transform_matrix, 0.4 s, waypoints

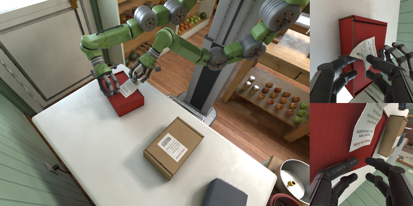R 692 -211 988, 21 76 -61, -18 65 74, 13, tips 19 -13 145, 18 16 147, -18 16 146, -18 -16 147. L 556 -187 1003, 65 -17 -74, 72 -19 67, 17, tips 18 16 147, 18 -17 147, -18 -17 146, -18 17 147. Base. Camera 959 266 1623, -47 -36 -81, -66 75 5
right matrix: -0.961 -0.181 0.208 0.692 0.043 0.646 0.762 -0.211 -0.272 0.742 -0.613 0.988; gripper: 0.013; thumb: 0.019 -0.013 0.145; index: 0.018 0.016 0.147; middle: -0.018 0.016 0.146; ring: -0.018 -0.016 0.147
left matrix: 0.251 0.717 0.651 0.556 0.968 -0.186 -0.169 -0.187 0.000 0.672 -0.740 1.003; gripper: 0.017; thumb: 0.018 0.016 0.147; index: 0.018 -0.017 0.147; middle: -0.018 -0.017 0.146; ring: -0.018 0.017 0.147
base: 0.000 0.000 0.000

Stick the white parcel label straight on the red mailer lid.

right matrix: -0.963 -0.180 0.199 0.692 0.034 0.655 0.754 -0.210 -0.266 0.734 -0.625 0.993; gripper: 0.044; thumb: 0.019 -0.044 0.150; index: 0.018 0.016 0.146; ring: -0.018 -0.016 0.146
left matrix: 0.253 0.719 0.647 0.558 0.967 -0.191 -0.166 -0.187 0.004 0.668 -0.744 1.001; index: 0.018 -0.016 0.147; ring: -0.018 0.015 0.146
